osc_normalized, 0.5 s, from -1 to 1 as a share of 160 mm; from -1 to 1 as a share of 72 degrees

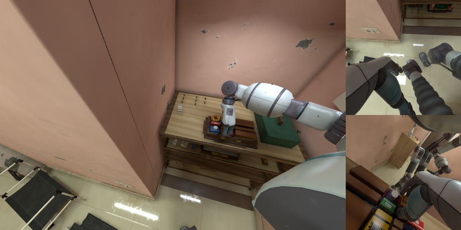R 467 -480 843, 0 2 -100, -84 54 1, 39, tips 21 29 153, 34 88 154, 9 88 154. L 74 144 673, -78 -5 -63, -63 -3 78, 119, tips 21 14 152, 30 -130 154, 6 -130 154. Base. Camera 170 -28 1476, 62 -24 -75, -36 -93 0

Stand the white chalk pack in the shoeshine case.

[0.048, 0.026, 0.253, 0.001, 0.000, -0.057, 0.40, 0.002, 0.028, -0.003, 0.000, -0.012, 0.003, 0.000, -0.007, 0.000, 0.000, 0.000, 0.000, 0.000, 0.000, 0.000, -1.00, 0.000, 0.000, 0.000, 0.000, 0.000, 0.000, 0.000, 0.000, 0.000, 0.000, 0.000, 0.000]
